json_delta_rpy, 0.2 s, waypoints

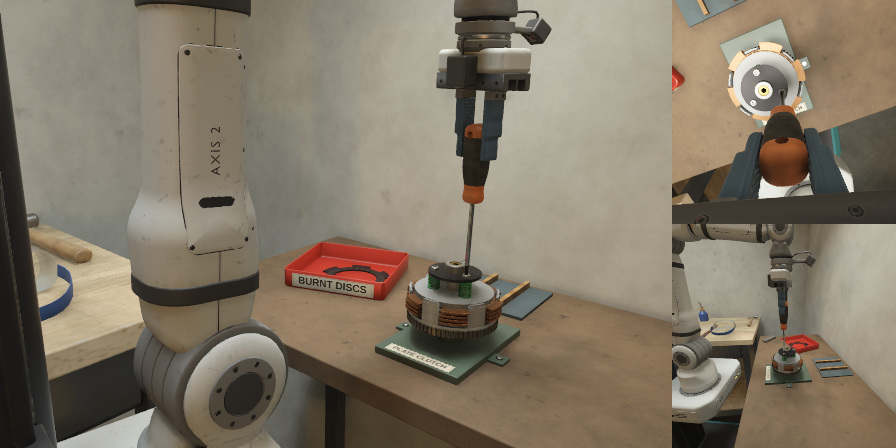R 439 4 288, 1 0 -100, -11 -99 0, 31. Camera -158 -445 384, 61 75 -26, 78 -63 2

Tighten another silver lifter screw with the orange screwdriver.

{"arm": {"position": {"x": 0.2, "y": 2.4, "z": -3.2}, "rotation": {"roll": 0.0, "pitch": 0.0, "yaw": -33.0}, "grip": 0.00}}
